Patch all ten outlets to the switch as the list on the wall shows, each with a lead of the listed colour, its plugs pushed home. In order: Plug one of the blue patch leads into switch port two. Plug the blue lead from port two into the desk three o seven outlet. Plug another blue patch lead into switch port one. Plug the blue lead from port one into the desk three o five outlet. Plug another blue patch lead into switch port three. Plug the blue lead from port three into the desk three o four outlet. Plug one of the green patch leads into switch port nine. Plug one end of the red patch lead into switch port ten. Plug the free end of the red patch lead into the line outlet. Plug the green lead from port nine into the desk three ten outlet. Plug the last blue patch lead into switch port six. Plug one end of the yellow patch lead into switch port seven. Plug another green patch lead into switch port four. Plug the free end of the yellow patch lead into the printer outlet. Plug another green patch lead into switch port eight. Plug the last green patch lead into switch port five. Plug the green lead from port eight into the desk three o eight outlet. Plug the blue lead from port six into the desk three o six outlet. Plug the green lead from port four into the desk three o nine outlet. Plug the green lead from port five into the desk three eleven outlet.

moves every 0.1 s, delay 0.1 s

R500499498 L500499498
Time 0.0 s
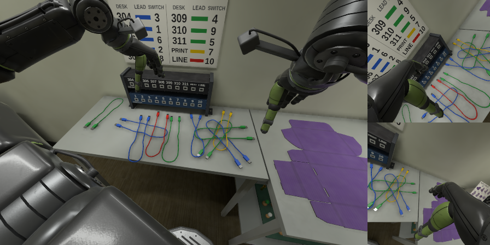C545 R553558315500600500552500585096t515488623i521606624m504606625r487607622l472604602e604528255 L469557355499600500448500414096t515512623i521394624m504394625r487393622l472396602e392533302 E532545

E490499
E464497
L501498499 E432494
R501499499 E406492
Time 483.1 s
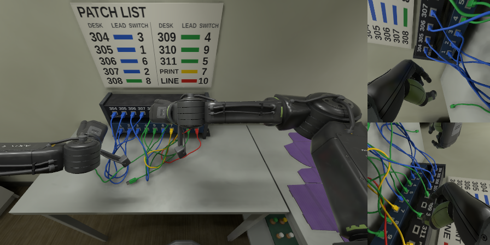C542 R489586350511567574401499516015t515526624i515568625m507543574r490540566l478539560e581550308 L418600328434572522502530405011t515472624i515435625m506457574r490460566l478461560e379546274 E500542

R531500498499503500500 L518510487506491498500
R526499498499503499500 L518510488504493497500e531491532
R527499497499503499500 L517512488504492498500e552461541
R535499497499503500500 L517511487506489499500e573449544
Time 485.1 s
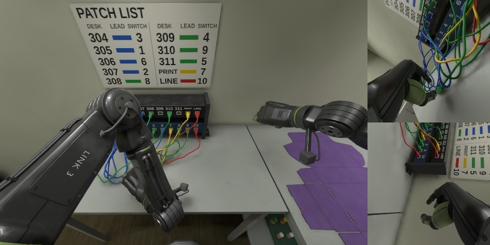C542 R575587348531571563410500545015t515526624i515568625m507543574r490540566l478539560e631554252 L449628309436573524542560432011t515472624i515435625m506457574r490460566l478461560e459548309 E500542

hold
hold
hold
L499499499
R497498499 L498499499
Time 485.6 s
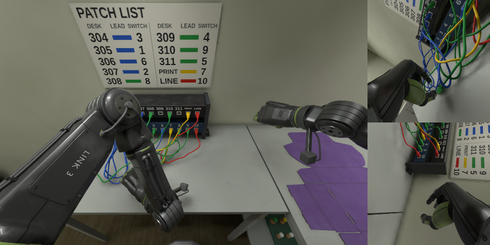C542 R575587347532571563411500545015t515526624i515568625m507543574r490540566l478539560e631554252 L449628309436573524542560432011t515472624i515435625m506457574r490460566l478461560e459548309 E500542

hold
L498500499
hold
hold
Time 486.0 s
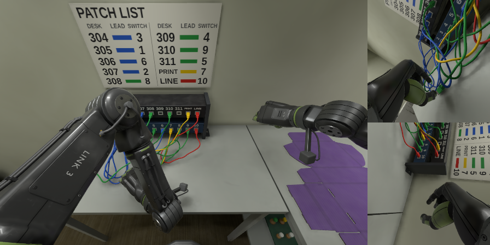C542 R575587347532571563410500545015t515526624i515568625m507543574r490540566l478539560e631554252 L449628309436573524542560432011t515472624i515435625m506457574r490460566l478461560e459548309 E500542

L499505500500498500500
L499511501500496500500
L498511502e495512502
L498509502500499499500e493511502
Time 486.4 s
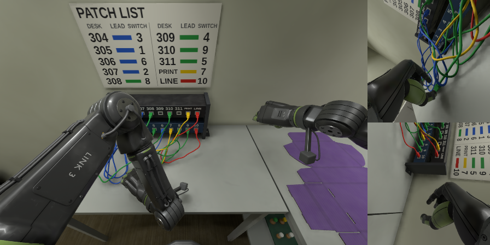C542 R575587347531571563411500545015t515526624i515568625m507543574r490540566l478539560e631554252 L448632309435572521544560433011t515472624i515435625m506457574r490460566l478461560e458552309 E500542

L498507503e493507502
L498505504e496505501
L498504503499500500500
Lt502504501
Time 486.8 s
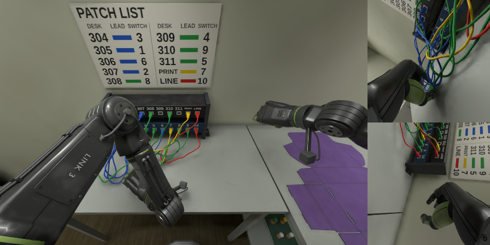C542 R575587348531571564410500545015t515526624i515568625m507543574r490540566l478539560e631554252 L448634311435573521545559433008t513468623i515435625m506457574r490460566l478461560e456554310 E500542

hold
Lt503506502
Lt503500501i500505500
L498500499t502499501
Lt502498501i500505500
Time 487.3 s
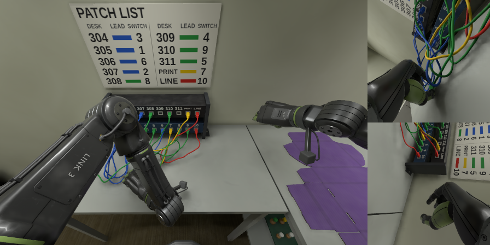C542 R575587348532571563411500545015t515526624i515568625m507543574r490540566l478539560e631554252 L448634311435573520545559433004t514466624i515438626m506457574r490460566l478461560e456554310 E500542

Lt501498501i500506500
Lt501497501
L499499499t501498500i500504499
Lt501495498i501506497m500500498r500500498l501500498
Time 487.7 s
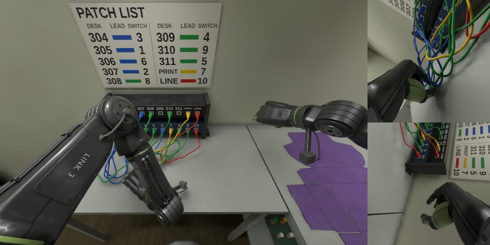C542 R575587348531571563411500545015t515526624i515568625m507543574r490540566l478539560e631554252 L448634311435573521545559433000t514464625i516442626m506457574r490460566l478461560e456554310 E500542

Lm500500497r500500497
Lt501492498i501507498l501500497
Lt501494499m500500497r500500497
Ll500499498
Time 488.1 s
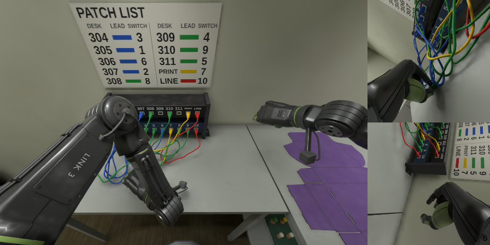C542 R575587348531571563410500545015t515526624i515568625m507543574r490540566l478539560e631554252 L448634311435573521545559433000t515460623i516445625m506457571r491460563l479461557e456554310 E500542

Lt501496499r499499498
Lm500500499
hold
hold
L499497499501500500500t500498499i500502499
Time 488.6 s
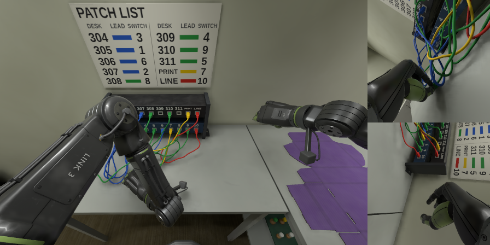C542 R575587348532571563411500545015t515526624i515568625m507543574r490540566l478539560e631554252 L448634311435573521545559433000t515460623i516446625m506456569r490459561l479460556e456554310 E500542

L500494499t500501500i500499500
L501492498t500503500i500497500e504492499
L501491498t500507501i499494501m500500501e504490499
L501491498t500511501i499490501m500500502r500500502l500500502e503491499
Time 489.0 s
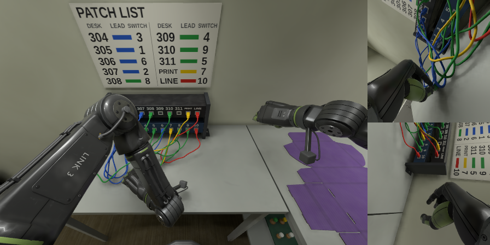C542 R575587347531571563410500545015t515526624i515568625m507543574r490540566l478539560e631554252 L448631311435573521545560433000t515461623i517445624m506456569r490459561l479460556e457551309 E500542

L501492499i498491501
L500495499t500507501i499493501m500500502
Lm500500502r500500502l500500502
L499499499i500498500m500500502r500500502
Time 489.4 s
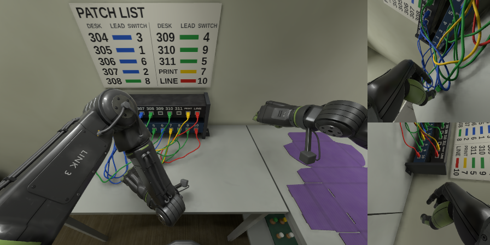C542 R575587347531571563411500545015t515526624i515568625m507543574r490540566l478539560e631554252 L449629311435573521545560433010t515471624i515436625m506456572r490459563l478460558e457549309 E500542

Lm500500502
L500500500499501500500t501497500i500501500r500501502l501501501
L503504502496505502500t501492498i501506499m500500499r500501500l501501500
L506507503493509504500t500497500i500503500m500500501r500500501l501501500e501508500
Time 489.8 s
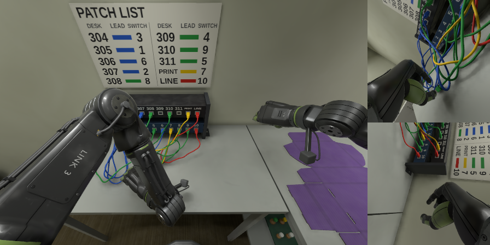C542 R575587347531571563410500545015t515526624i515568625m507543574r490540566l478539560e631554252 L450630311435573521542558430008t515469624i516436625m506456574r490460566l479461559e458549309 E500542

L505508504494507504500t500493498i500505498m500500499r500500499e498510501
L501508504497503502500t499502500i499498500m500500501r500500501e497509501
L499507504499501500500t501495499i501506499m500500499r500500499e496507501
L498506503t501490497i502511497m500500497r500500497l500500498e496506501
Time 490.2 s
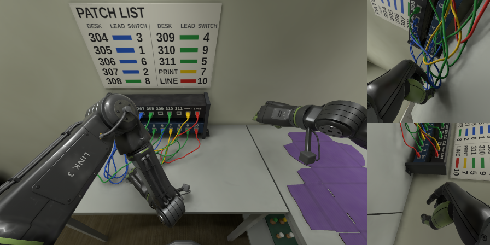C542 R575587347531571563411500545015t515526624i515568625m507543574r490540566l478539560e631554252 L451633313433572521535555424003t515466623i516439624m506456574r490460566l479461559e456553310 E500542

L498503501t502484495i503516495l501500497
Lt500505502i499494502m500500501r500500501l500500501
Lt499509502i498492502r500500502l500500502
Lt499514503i497488503l500500502
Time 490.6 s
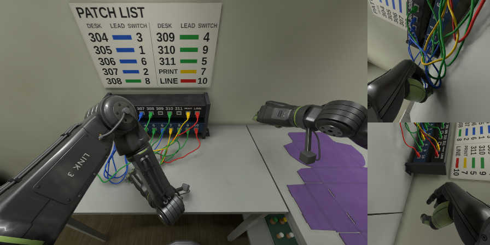C542 R575587347531571563410500545015t515526624i515568625m507543574r490540566l478539560e631554252 L451634314434572521535555424002t515465624i516440625m506456574r490460565l479461559e456554310 E500542

Lt500506501i499496501m500500501r500500501
Lt500505501
Lt501497501i501506500
Li501506500
Li501507500
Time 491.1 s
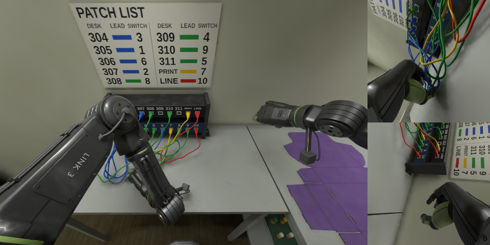C542 R575587347531571563411500545015t515526624i515568625m507543574r490540566l478539560e631554252 L451634314434572521535555424002t515465624i516440626m506456574r490460566l479461559e456553310 E500542

Lt500496500i500504500
Lt500495500i500500499
Lt500498500i500501499
Lt501494498i502511497m500500499r500500499
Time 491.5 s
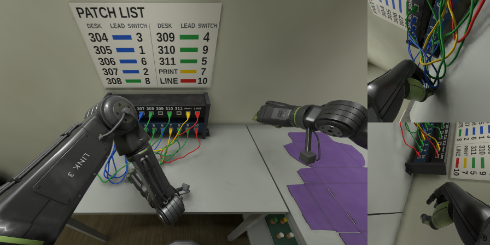C542 R575587347531571563411500545015t515526624i515568625m507543574r490540566l478539560e631554252 L451634314434572521535555424000t515461625i516443626m506456574r490460566l479461559e456554310 E500542

Lt501488495i503519494m500500497r500500497l501500498
Lt502481492i504523491l501500497
Lt502483493i503519492m500500497r500500497
Lt502487495i502514494m500500497r500500497l501500497
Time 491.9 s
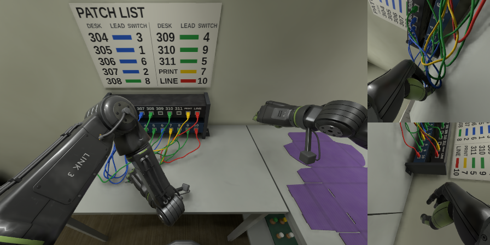C542 R575587347531571563410500545015t515526624i515568625m507543574r490540566l478539560e631554252 L451634314434572521535555424000t514458623i517450624m506456571r490460563l479461557e456554310 E500542

L499500500t503486494i502515493m500500497r500500497
L499501500t501491497i497510496m500500497r500500497l500500498
Lt501498500i493502499m500500497r500499498l500499499
Lm500500499r500498499
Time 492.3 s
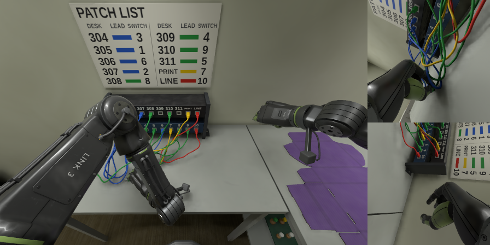C542 R575587348531571563411500545015t515526624i515568625m507543574r490540566l478539560e631554252 L451634314434572521535555424000t510456622i518451625m506456568r490460560l479461555e456554310 E500542

Lt506496499i500506498l500499500
Lt506493498i501508497l500499500
Lt506492498i502509497
Lt506491497i502510496
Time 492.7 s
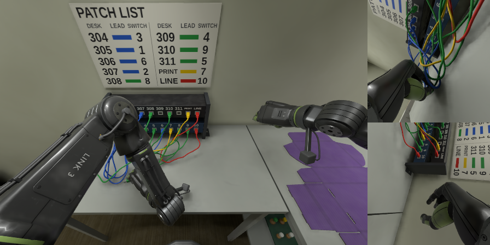C542 R575587347531571563410500545015t515526624i515568625m507543574r490540566l478539560e631554252 L451634314434572521535555424000t510457623i517450625m506456567r490459559l479460554e456554310 E500542

Lt506490497i502511496m500500499l500500499
Lt506489496i501513494r499500499
Lt507488496i502514494m500499498r499499499l500499499
Lt507486495i503515493r500499498l500499499
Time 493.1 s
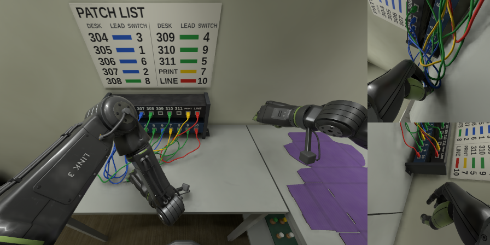C542 R575587347531571563410500545015t515526624i515568625m507543574r490540566l478539560e631554252 L451634314434572521535555424000t509456623i517452625m506456566r490458559l478460553e456554310 E500542

Li503515493m500499498
Lt508485495i503516493l500500499
L499496498t508491497i502509496m500500501r500500501l501500500
L499492497t507505500i500495500m500501505l501501504
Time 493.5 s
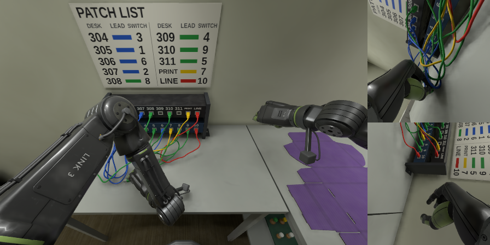C542 R575587347531571563411500545015t515526624i515568625m507543574r490540566l478539560e631554252 L451634314434572521535555424000t509455622i517452625m506455564r490458558l478459552e456553310 E500542

L498487497499502497500t506516502i497482501m500502508r500502506l500501503
L496483497498504493500t505518502i497481501m500501508r500501504l500502506e480482501
L495481498497505489500e470477500
L494481499497506486500r500500502e462475498
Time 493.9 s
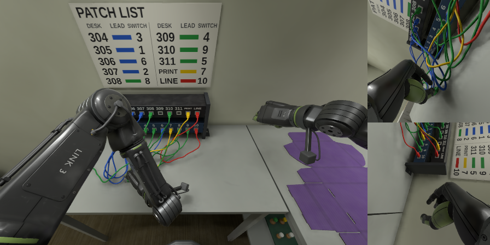C542 R575587347531571563411500545015t515526624i515568625m507543574r490540566l478539560e631554252 L450629313440577522536551422009t514470624i516436625m507457573r490459562l478461557e447546310 E500542

L493481498496506485500e454475495
L493481498496506485500r500500502e453473491
L496487498498504490500r500500502
hold
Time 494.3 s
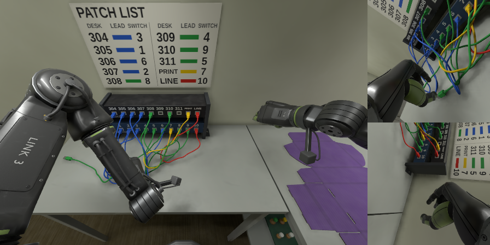C542 R575587347531571563410500545015t515526624i515568625m507543574r490540566l478539560e631554252 L449621313460589523538539416015t515475625i515433626m507457574r490459564l478461559e431535307 E500542

L500499500500500499500r500501501
Lr500501501
hold
hold
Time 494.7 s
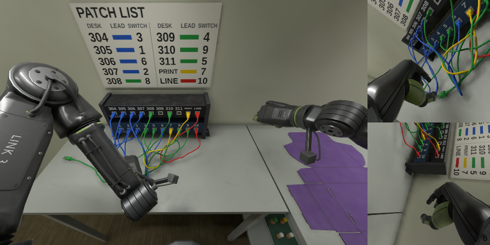C542 R575587348531571563411500545015t515526624i515568625m507543574r490540566l478539560e631554252 L449621313462590523539538416015t515475625i515433626m507457574r490460566l478461559e430535306 E500542

hold
hold
L498500499
hold
hold
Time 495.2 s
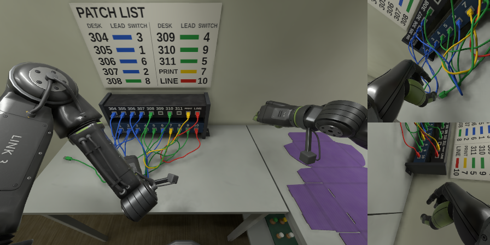C542 R575587347531571563410500545015t515526624i515568625m507543574r490540566l478539560e631554252 L448621313462590523539538416015t515475625i515433626m507457574r490460566l478461559e430535306 E500542

L499499499
B493500500
B479500500
B464500500
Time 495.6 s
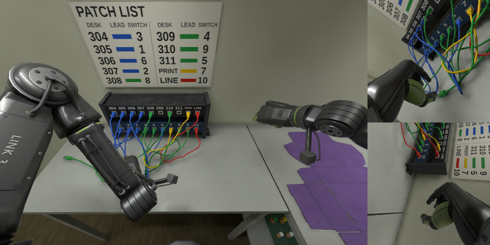C543 R575588346531571563410500545015t515526624i515568625m507543574r490540566l478539560e631554249 L448621312462590522539538416015t515475625i515433626m507457574r490460566l478461559e430535304 E500542

B455500500
B456500500
B465500501
B481500501
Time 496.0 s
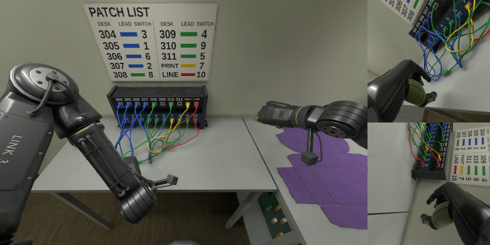C542 R575586348532570564411499545015t515526624i515568625m507543574r490540566l478539560e631554255 L449620314462589524539539416015t515475625i515433626m507457574r490460566l478461559e430535309 E500542

hold
hold
R499501503499500500500
hold
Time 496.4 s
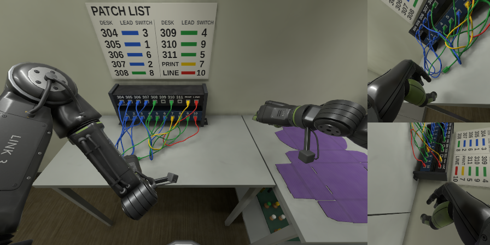C542 R575588347531571563410500545015t515526624i515568625m507543574r490540566l478539560e631554251 L448621313462590523539538416015t515475625i515433626m507457574r490460566l478461559e430535305 E500542

hold
hold
hold
hold
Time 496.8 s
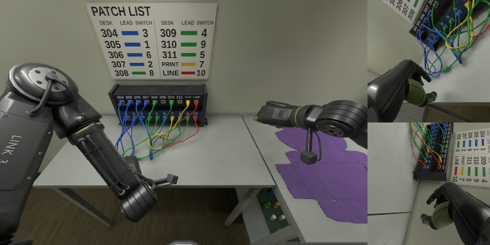C542 R575587348531571563411500545015t515526624i515568625m507543574r490540566l478539560e631554252 L448621313462590523539538416015t515475625i515433626m507457574r490460566l478461559e430535307 E500542

hold
L498500501500500499500t501498500i500502500
L496501505498502493500t500495499i500504499
L493502511497505488500t501489497i501510497m500500498r500499498l500500499e457491487
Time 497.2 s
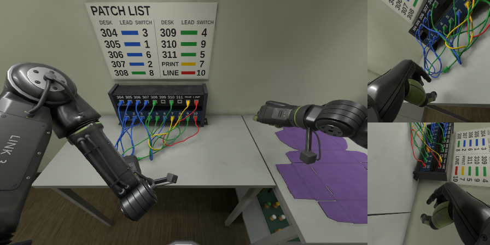C542 R575587347531571563411500545015t515526624i515568625m507543574r490540566l478539560e631554252 L448621314466591522539535415013t515473624i515434625m507457574r490460566l478461559e426534305 E500542

L491502515497506485500t500499500i499500500m499500500r499500500l500500501e443498479
L491503516496506484500m500500501e439502473
L492503516496506485500r500500501e443506470
L493503515497506485500i500498500e446509467
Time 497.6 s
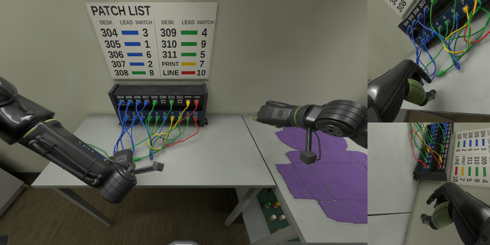C542 R575587347531571563410500545015t515526624i515568625m507543574r490540566l478539560e632554252 L445623322489597519538522410011t515471624i515435625m506457574r490460566l478461560e401534294 E500542

L493503516497506484500e448515462
L492503516497506484500e455517461
L492503516497505485500e463518464
L492503516496505485500e471519467
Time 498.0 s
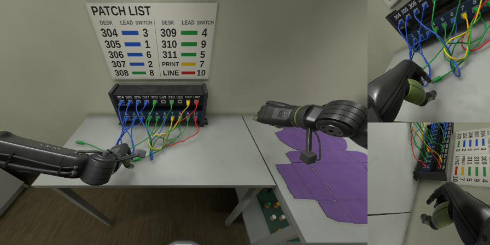C542 R575587347531571563411500545015t515526624i515568625m507543574r490540566l478539560e632554252 L443625329513598515534510406012t515472624i515434625m507457575r490460566l478461560e382541278 E500542

L492504516496506485500e476518470
L492503515497505486500e483515476
L495501509499503491500
hold
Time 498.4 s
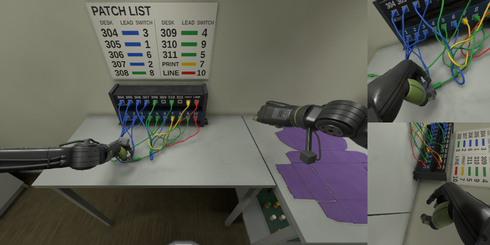C542 R575587347532571563411500545015t515526624i515568625m507543574r490540566l478539560e632554252 L440626335533594509528500404012t515472624i515434625m507457575r490460566l478461560e375547268 E500542

hold
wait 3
L500499499
L501499499
hold
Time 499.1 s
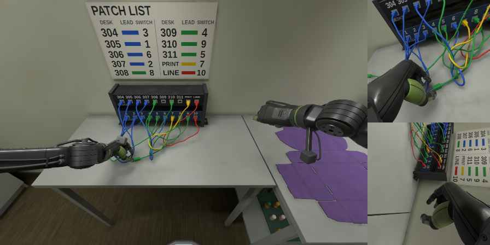C542 R575587347532571563411500545015t515526624i515568625m507543574r490540566l478539560e632554252 L440626335533594510528500404012t515472624i515434625m507457575r490460566l478461560e375547268 E500542

hold
hold
L501507500e501508503
L502514501e500514504
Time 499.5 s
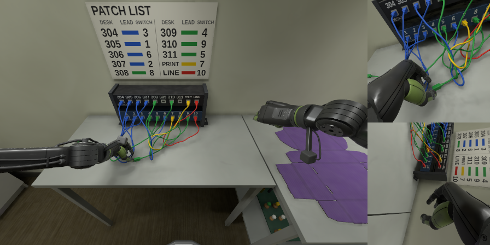C542 R575587347531571563411500545015t515526624i515568625m507543574r490540566l478539560e632554252 L440628335533594509528500404012t515472624i515434625m507457575r490460566l478461560e375548268 E500542

L501516502e501517504
L501515502500499499500e501517503
L501509501
hold
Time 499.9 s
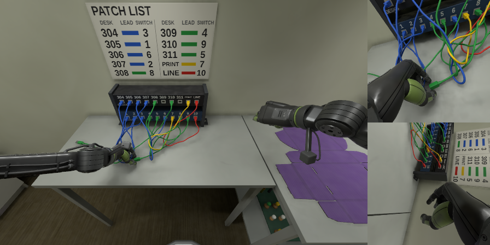C542 R575587347532571563411500545015t515526624i515568625m507543574r490540566l478539560e632554252 L441634336533594509529499404012t515472624i515434625m507457575r490460566l478461560e376555270 E500542

hold
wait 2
L499501500
L499503500e499506499
Re501502500 L500503500e499508498
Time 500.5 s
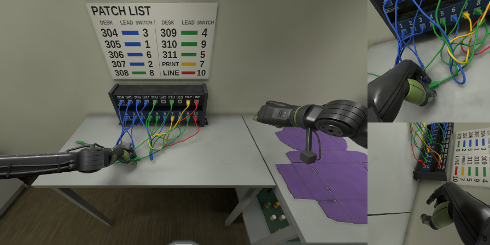C542 R575587347532571563411500545015t515526624i515568625m507543574r490540566l478539560e632554252 L441635337533594510529500404012t515472624i515434625m507457575r490460566l478461560e375555270 E500542

L499503500e499507498
L499499499e500500501
hold
hold
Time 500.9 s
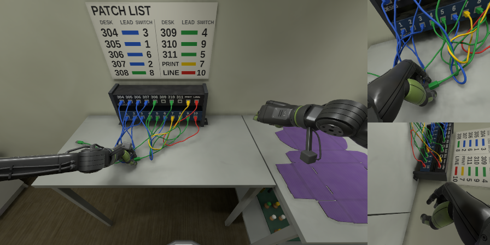C542 R575586347532571563411500545015t515526624i515568625m507543574r490540566l478539560e632554252 L441635337533594510529500404012t515472624i515434625m507457575r490460566l478461560e375556269 E500542

hold
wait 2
L500499499t500494500i500504500
hold
L500498499
